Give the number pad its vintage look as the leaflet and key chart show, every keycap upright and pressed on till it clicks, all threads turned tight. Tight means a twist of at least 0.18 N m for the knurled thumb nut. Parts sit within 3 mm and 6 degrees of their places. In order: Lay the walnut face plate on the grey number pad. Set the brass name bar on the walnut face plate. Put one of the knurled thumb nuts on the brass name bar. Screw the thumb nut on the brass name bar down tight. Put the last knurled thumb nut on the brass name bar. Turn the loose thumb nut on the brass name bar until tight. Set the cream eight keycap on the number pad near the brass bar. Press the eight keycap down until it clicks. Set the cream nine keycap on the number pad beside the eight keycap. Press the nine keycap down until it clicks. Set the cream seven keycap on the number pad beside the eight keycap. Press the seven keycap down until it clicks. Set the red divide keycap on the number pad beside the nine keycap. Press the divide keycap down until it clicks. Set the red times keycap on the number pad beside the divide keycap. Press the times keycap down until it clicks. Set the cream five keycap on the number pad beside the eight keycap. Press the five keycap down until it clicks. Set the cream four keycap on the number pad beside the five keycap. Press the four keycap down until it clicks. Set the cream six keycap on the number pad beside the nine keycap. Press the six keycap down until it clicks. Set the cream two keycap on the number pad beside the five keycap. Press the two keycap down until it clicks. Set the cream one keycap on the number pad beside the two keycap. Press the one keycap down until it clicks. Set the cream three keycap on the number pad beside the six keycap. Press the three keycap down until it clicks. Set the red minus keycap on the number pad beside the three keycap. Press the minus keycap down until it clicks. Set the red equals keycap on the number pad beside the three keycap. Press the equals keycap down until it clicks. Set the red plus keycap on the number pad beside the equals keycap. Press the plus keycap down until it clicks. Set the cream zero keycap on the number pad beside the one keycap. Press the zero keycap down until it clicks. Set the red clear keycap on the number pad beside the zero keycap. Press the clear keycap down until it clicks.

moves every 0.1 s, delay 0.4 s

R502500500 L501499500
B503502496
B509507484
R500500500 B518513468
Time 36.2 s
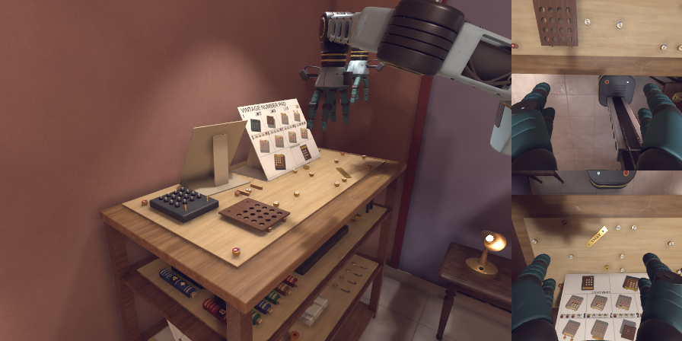C519 R592531535500600500437500423112t519434631i519566631m481566631r481434631e669488533 L548536446500600500563500578112t519566631i519434631m481434631r481566631e561493371

B527518453
B535523442
B540526434
B543528429
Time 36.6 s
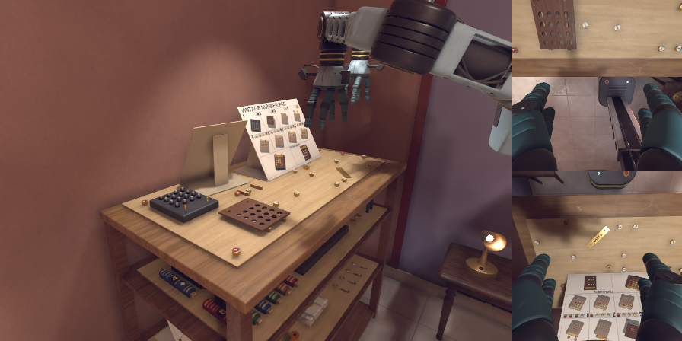C519 R594530537500600500434500425112t519434631i519566631m481566631r481434631e669488533 L547535449500600500565500576112t519566631i519434631m481434631r481566631e558493373

L503499498 B542527428
B540526432
B535523440
B529519452
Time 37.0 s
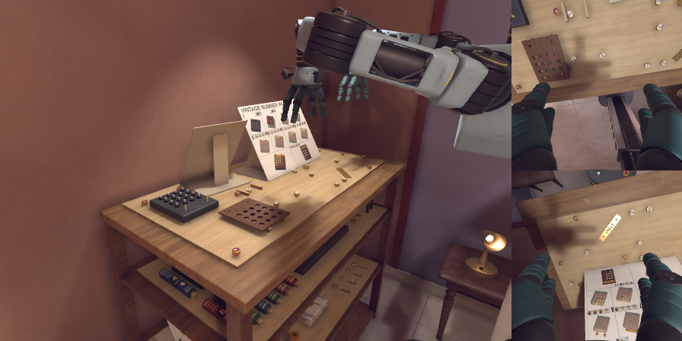C519 R596531551500600500424500435112t519434631i519566631m481566631r481434631e670488535 L537536471500600500576500565112t519566631i519434631m481434631r481566631e536493396

B520513465
B511507481
hold
hold
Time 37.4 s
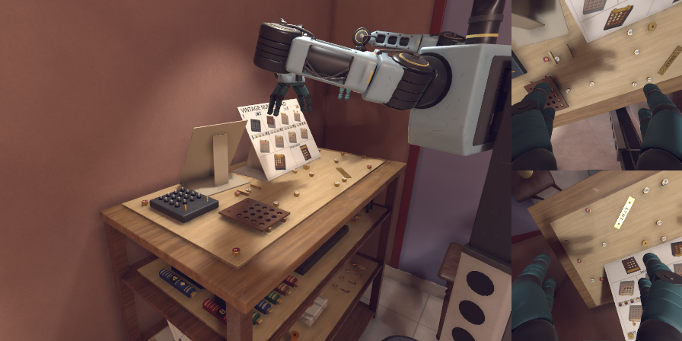C519 R604531568500600500411500453112t519434631i519566631m481566631r481434631e674488537 L529536504500600500588500547112t519566631i519434631m481434631r481566631e514493426

hold
hold
hold
hold
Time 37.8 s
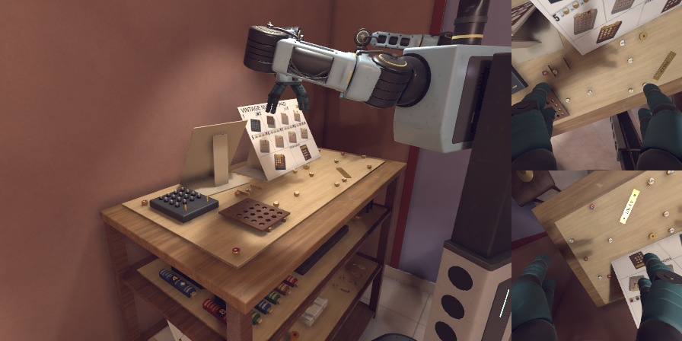C519 R607531572500600500409500458112t519434631i519566631m481566631r481434631e676488538 L529536511500600500591500542112t519566631i519434631m481434631r481566631e508493438

hold
hold
hold
hold
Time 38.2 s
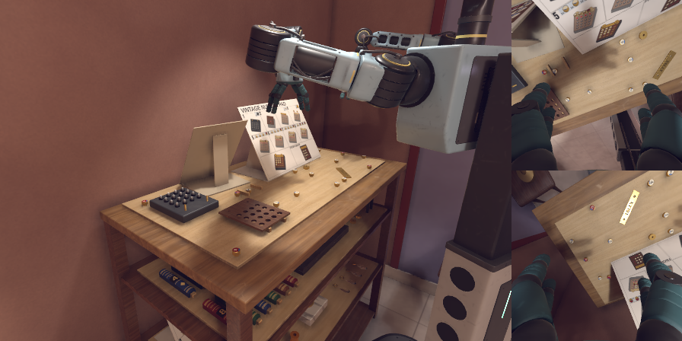C519 R607531572500600500409500458112t519434631i519566631m481566631r481434631e675488538 L529536511500600500591500542112t519566631i519434631m481434631r481566631e508493438

hold
hold
L487496499503495500500
L471492498506490500500
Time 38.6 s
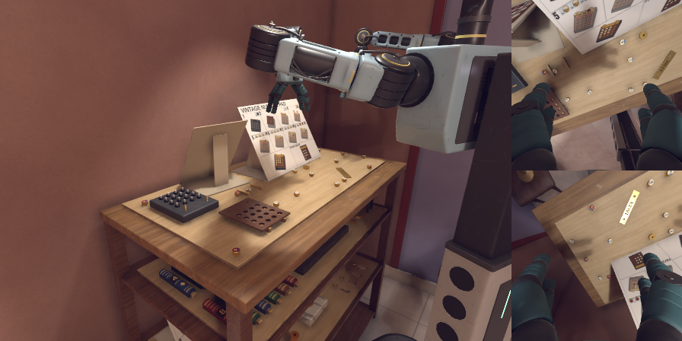C519 R607531572500600500409500458112t519434631i519566631m481566631r481434631e675488538 L529536511500600500591500542112t519566631i519434631m481434631r481566631e508493438

L448487498509483500500
L432484498512479500500
L420482498513475499500
L415481498514474499500
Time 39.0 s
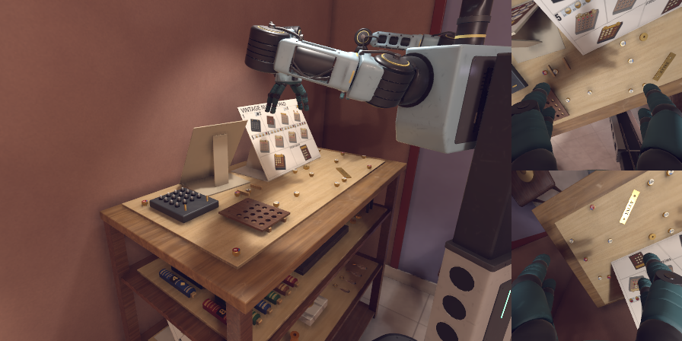C519 R607531572500600500409500458112t519434631i519566631m481566631r481434631e675488538 L528536511500600500590500543112t519566631i519434631m481434631r481566631e508493438

L416481498514475498500
L422482498513477498500e500499495
L436485497511482498500
L453488498508486499500
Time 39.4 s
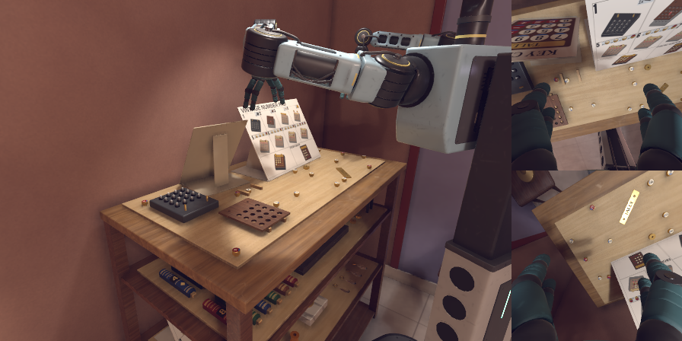C519 R607531572500600500409500458112t519434631i519566631m481566631r481434631e675488538 L509531511500599512579492561112t519566631i519434631m481434631r481566631e506495430

L472493499505492500500
hold
L497498500
hold
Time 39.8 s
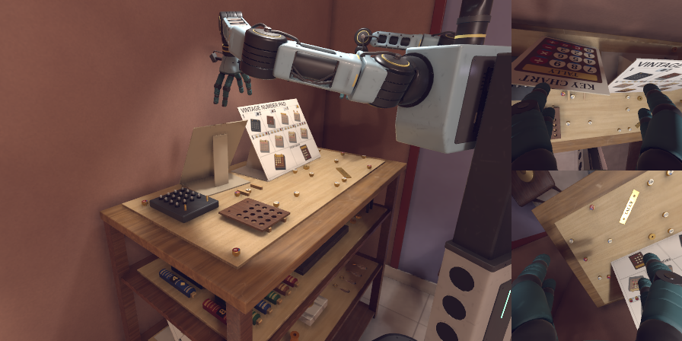C519 R607531572500600500409500458112t519434631i519566631m481566631r481434631e675488538 L480525511499596527558478578112t519566631i519434631m481434631r481566631e506496427

hold
hold
L502499499
L503498499
L504498499
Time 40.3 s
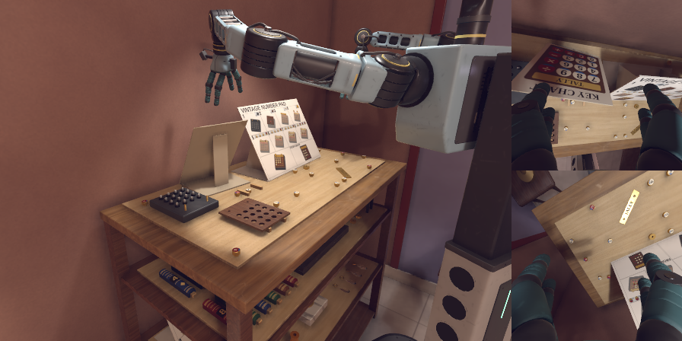C519 R607531572500600500409500458112t519434631i519566631m481566631r481434631e675488538 L475524511497595530554476581112t519566631i519434631m481434631r481566631e506495428

hold
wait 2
L505506490500499499500t500497500i500504500m500504500r500496500
L509515479499499497500t500488500i500512500m500512500r500488500
L515526464498498496500t500488500i500512500m500512500r500488500
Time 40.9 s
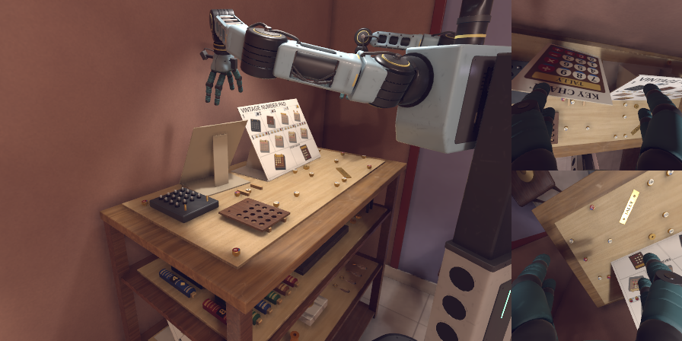C519 R607531572500600500409500458112t519434631i519566631m481566631r481434631e675488538 L475524511497595530554476581112t519566631i519434631m481434631r481566631e506495427

L519535453497498494500t500489500i500511500m500511500r500489500
L522542445497497493500t500489500i500511500m500511500r500489500
L523546442496496492500t500489500i500511500m500511500r500489500
L524548440495495491500t500489500i500511500m500511500r500489500
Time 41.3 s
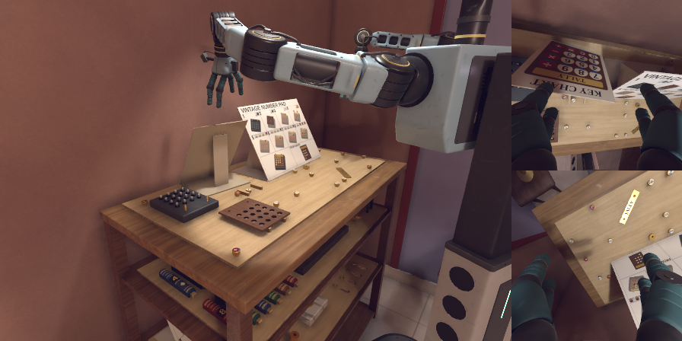C519 R607531572500600500409500458112t519434631i519566631m481566631r481434631e675488538 L477527508498595530553476581102t519559631i519440632m481440632r481560631e505497425

L524550440494494491500t500489500i500511500m500511500r500489500
L523552441493491490500t500489500i500511500m500511500r500489500
L521553442491488490500t500488500i500511500m500511500r500489500e520520460
L519556444487481492500t500488500i500512500m500512500r500489500e519517466
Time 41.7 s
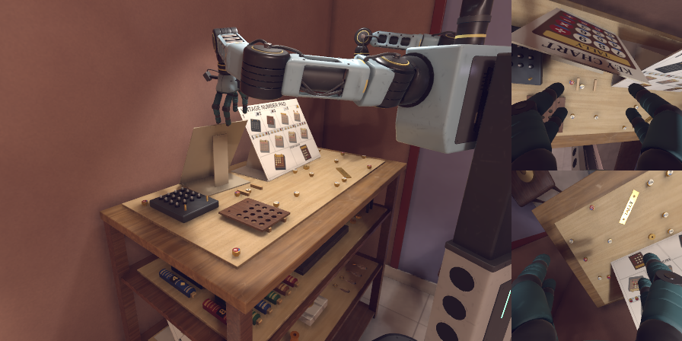C519 R607531572500600500409500458112t519434631i519566631m481566631r481434631e675488538 L483540490504596527548475584076t519545631i519453631m481453631r481547631e506505408

L517558446485475496500t500488500i500512500m500512500r500488500e519513470
L517558446484472500500i500512500m500512500r500488500e521509470
L517555445486473504500t500494500i500506500m500506500r500492500e525508468
L518550447489477506500t500496500i500506500m500506500r500494500e527507469
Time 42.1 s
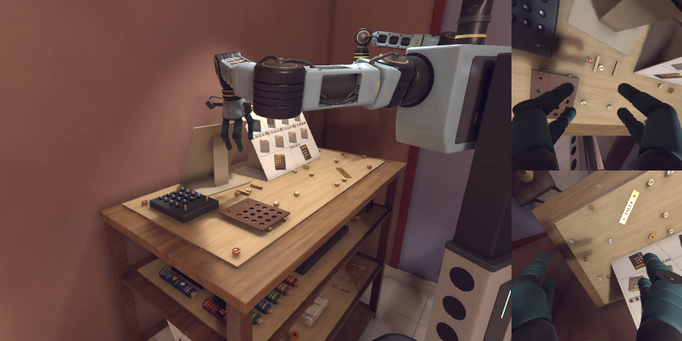C519 R607531572500600500409500458112t519434631i519566631m481566631r481434631e675488538 L489555474511597521539476589054t519534631i519464632m481464632r481536631e512512391

L517545451492481507500t500496499i500505499m500505499r500495499
L515537461494486506500t500491497i500514496m500514496r500487496
L511528472496491504500t500499500i500502500m500502500r500498500
L506516484
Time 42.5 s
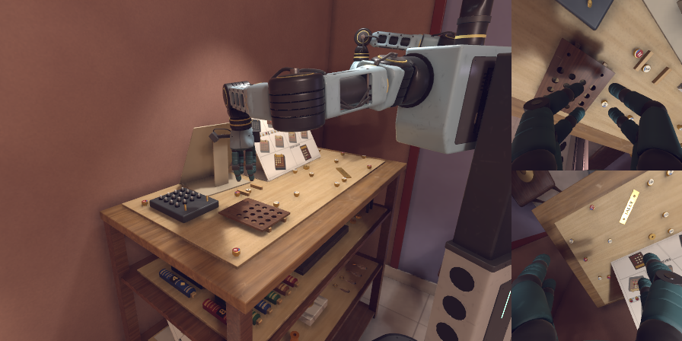C519 R607531572500600500409500458112t519434631i519566631m481566631r481434631e675488538 L495577453507600507507493599029t519522631i519476632m481476632r481523632e519516380

L503507493499498501500t500504501
hold
Lt500501500i500499500m500499500r500501500
L502499499
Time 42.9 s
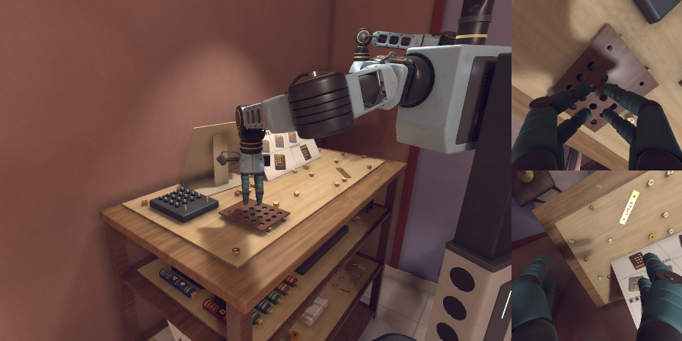C519 R607531572500600500409500458112t519434631i519566631m481566631r481434631e675488538 L499589441501600501492499600016t519516630i519484630m481484630r481516630e527517372

hold
L501505499
L501514499
L501520500499500500500
L502521500e494502505
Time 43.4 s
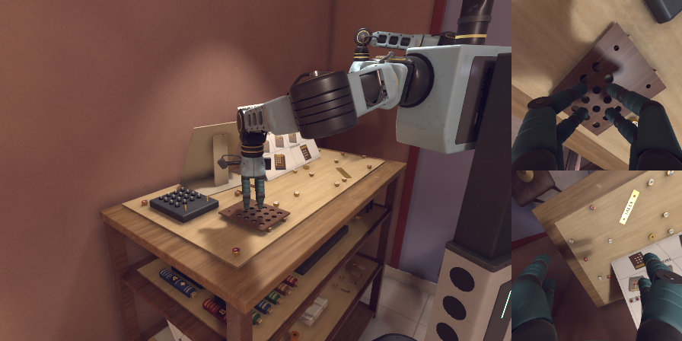C519 R607531572500600500409500458112t519434631i519566631m481566631r481434631e675488538 L499590440500600500491500600022t519519631i519481631m481481631r481519631e528517371

L501516500
L501509499
hold
hold
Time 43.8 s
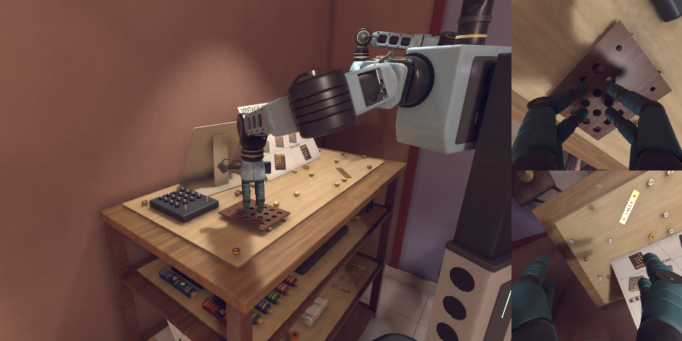C519 R607531572500600500409500458112t519434631i519566631m481566631r481434631e675488538 L499594440500600500491500600023t519519631i519481631m481481631r481519631e527517372

hold
hold
Lt500495500i500504500m500504500r500495500
hold
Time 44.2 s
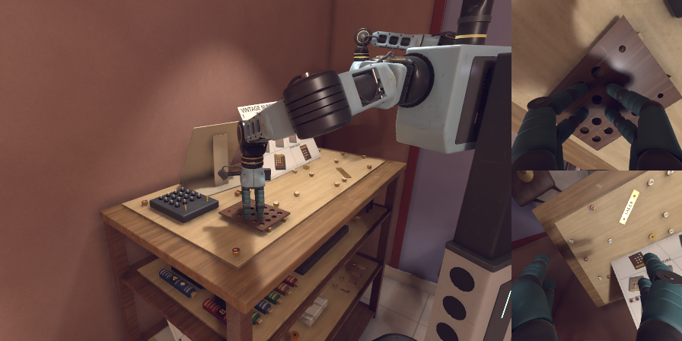C519 R607531572500600500409500458112t519434631i519566631m481566631r481434631e675488538 L499598440500600500491501600022t519519631i519481631m481481631r481519631e526517373

Lt500498500i500502500m500502500r500498500
Lt500497499i500506498m500506498r500494498
Lt500496498i500507497m500508497r500493497
Lm500507497
Lm500505498
Lt500496499i500505499m500505499r500493498
Lt500496499i500506499m500505499r500494498
Lt500496499i500507498m500507498r500493498
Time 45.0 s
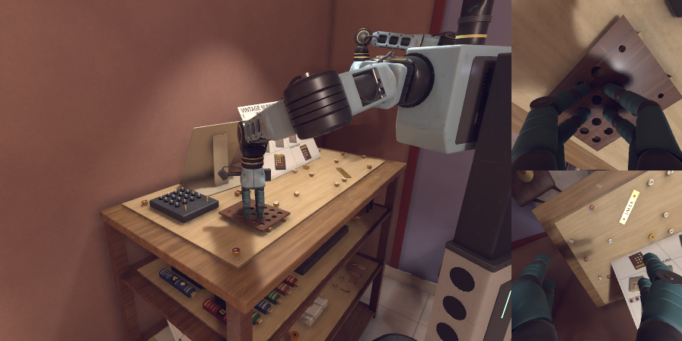C519 R607531572500600500409500458112t519434631i519566631m481566631r481434631e675488538 L499598440500600500491500600013t519515630i519486630m481486630r481515630e526517373

Lt500495498i500508497m500508497r500491497
Li500509496m500509496r500490496
L501499500t500494498i500511496m500510496r500489496
L498487500500496500500t500493497i500512495m500512495r500488495
L494474501500488500500t500492497i500513494r500486494
L484465503500472501500i500514494m500514494r500485494
L474465505500455501500t499491496i500515493m500515493r500484493e494504506
L466473507500443501500e488504512
L461481508501437500500e484503517
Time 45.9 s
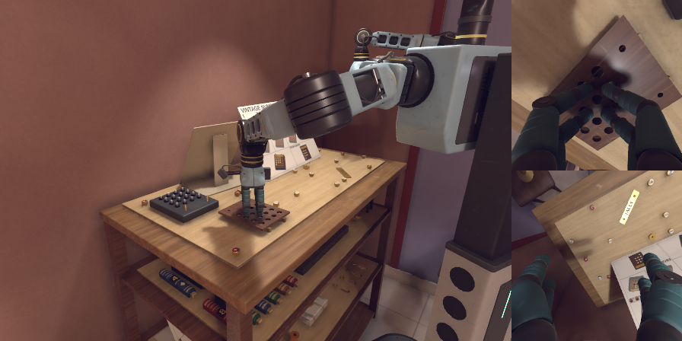C519 R607531572500600500409500458112t519434631i519566631m481566631r481434631e675488538 L499597440500600499490501599009t519513630i519488630m481488629r481513630e526517373

L460489508500435500500e481498520
L459493508500434500500e481497521
L459495508500434501500e480496524
L459496508500434501500e480496526
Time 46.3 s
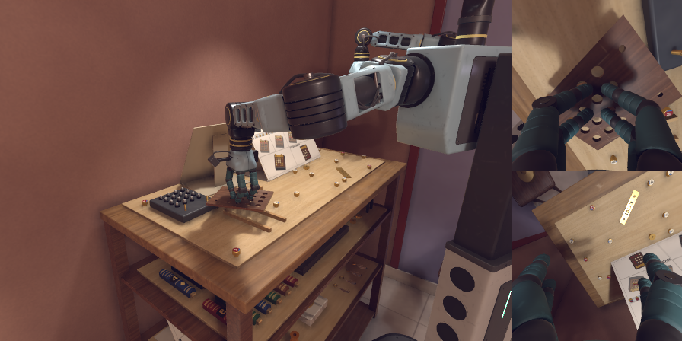C519 R607531572500600500409500458112t519434631i519566631m481566631r481434631e675488538 L490586442500600500443500582009t519513629i519488630m481488630r481513630e525518374

L458497509500434501500
L457497508500433501500
L456498509500433501500
L456498509500434502500
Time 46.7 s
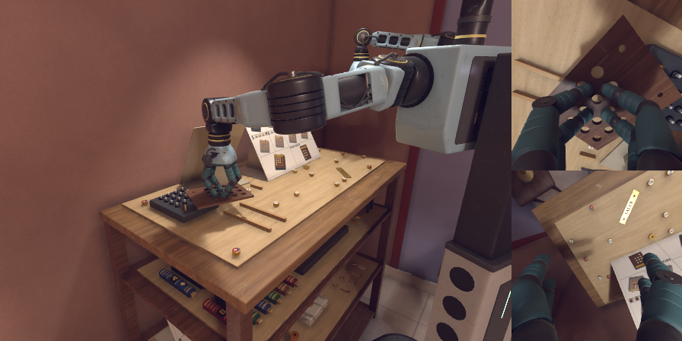C519 R607531572500600500409500458112t519434631i519566631m481566631r481434631e675488538 L476584445501600500402501521009t519513629i519488630m481488630r481513630e519518381

L456499509500434502500
L455499509500434501500
L457501508500436501500
L460503508500441501500
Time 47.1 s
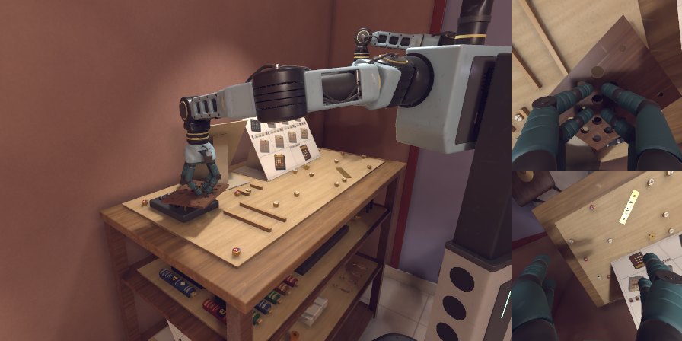C519 R607531572500600500409500458112t519434631i519566631m481566631r481434631e675488538 L461583448501600500414501448009t519513629i519488630m481488630r481513630e512515390

L468508506500453502500
L477511505500466502500e494501540
L488509502500480502500
hold
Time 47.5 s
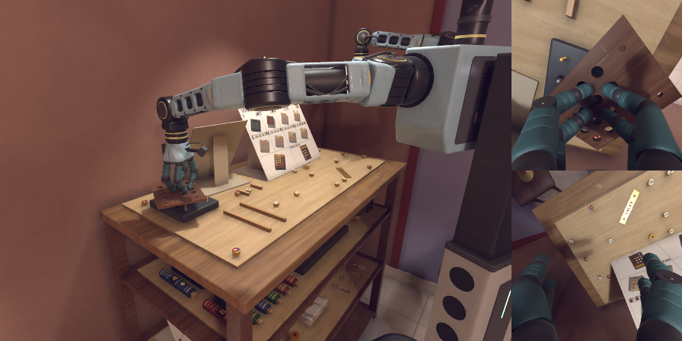C519 R607531572500600500409500458112t519434631i519566631m481566631r481434631e675488538 L446584451501600500471501404009t519513629i519488630m481488630r481513630e507511404

hold
hold
L501499499
hold
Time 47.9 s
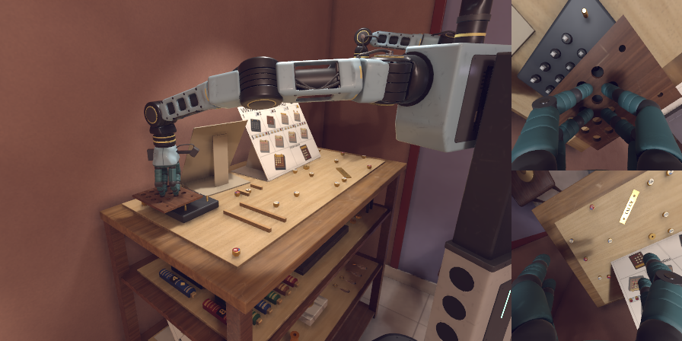C519 R607531572500600500409500458112t519434631i519566631m481566631r481434631e675487538 L438587452500600500509500400009t519513629i519488630m481488630r481513630e504511417

hold
hold
L508499506
L514499512
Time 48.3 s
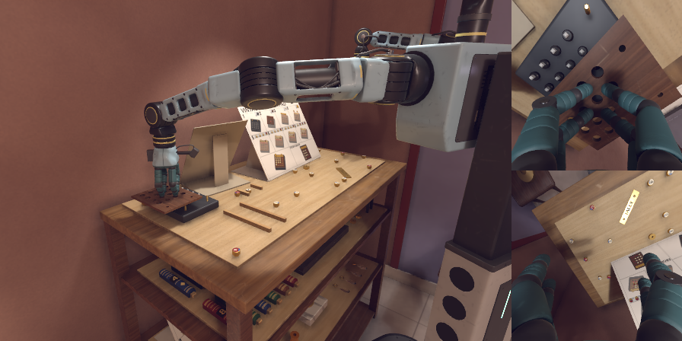C519 R607531572500600500409500458112t519434631i519566631m481566631r481434631e675487538 L438587452499600500510501401009t519513629i519488630m481488630r481513630e504511417

L518499518500500499500
L520499521500501499500
L520499522
L519500520
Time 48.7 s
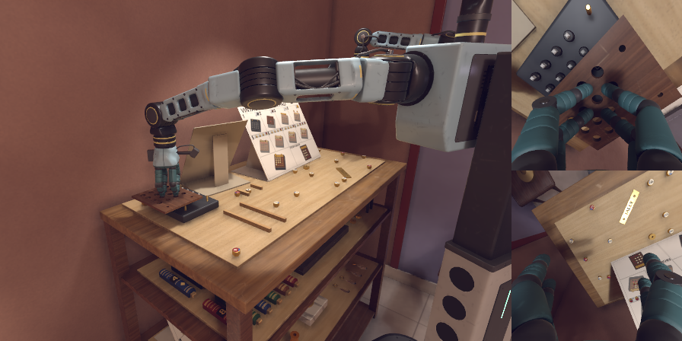C519 R607531572500600500409500458112t519434631i519566631m481566631r481434631e675487538 L438587453499600500510500401009t519513629i519488630m481488630r481513630e504511417

L514501514
L510503509
hold
L503502502
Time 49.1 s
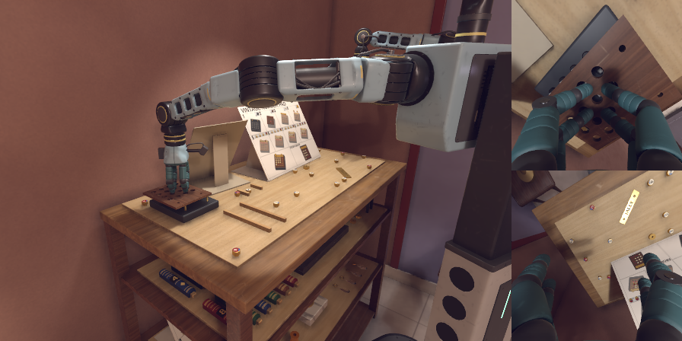C519 R607531572500600500409500458112t519434631i519566631m481566631r481434631e675487538 L445588460500600500509500400009t519513629i519488630m481488630r481513630e504510416

L502502500
L502502500
L502502499
L502502499
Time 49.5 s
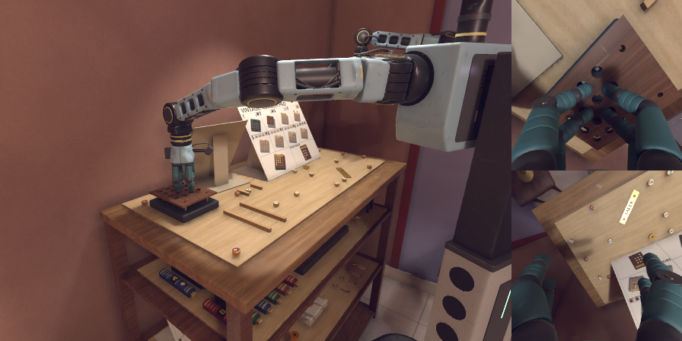C519 R607531572500600500409500458112t519434631i519566631m481566631r481434631e675487538 L447589463500600500509500400009t519513629i519488630m481488630r481513630e504510416

hold
hold
hold
hold
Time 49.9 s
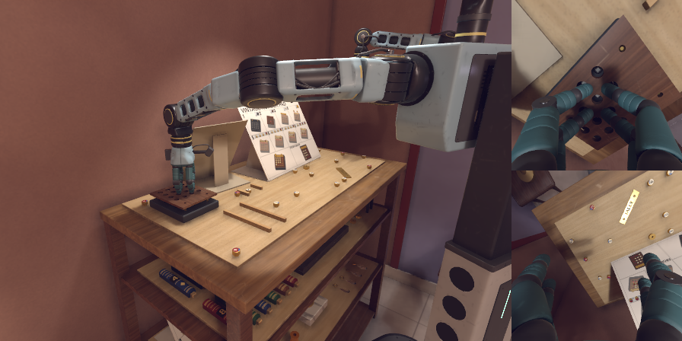C519 R607531572500600500409500458112t519434631i519566631m481566631r481434631e675487538 L447590463500600500509500400009t519513629i519488630m481488630r481513630e504511417

L502502499
L502504499
L501505499
L501504499
L501502500
hold
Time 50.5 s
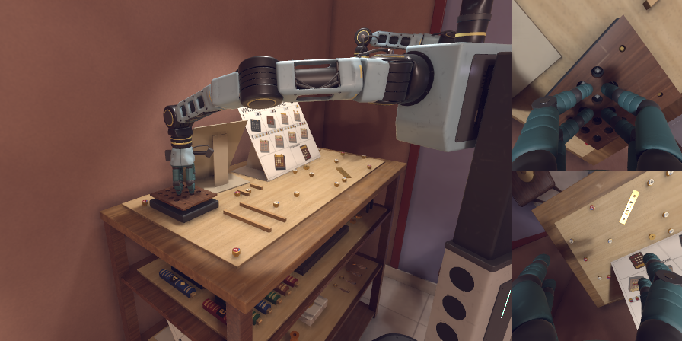C519 R607531572500600500409500458112t519434631i519566631m481566631r481434631e675487538 L447591463500600500509500400009t519513629i519488630m481488630r481513630e504511417

hold
hold
hold
Lt499494498i500510496m500510496r500489496
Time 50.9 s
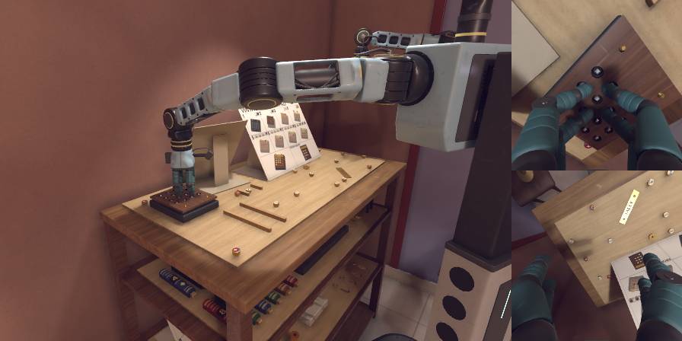C519 R607531572500600500409500458112t519434631i519566631m481566631r481434631e675487538 L447592463500600500509500400009t519513629i519488630m481488630r481513630e504511418

Lt499501500i500501499m500501499r500498499
Lt499505501i500495501m500494501r500505501
Lt499506502i500493502m500493502r500506502
Lt500506502i500492502m500492502r500507502
Lt500507502i500491503m500491503r500507502
L502500499t500507502i500490503m500490503r500508502
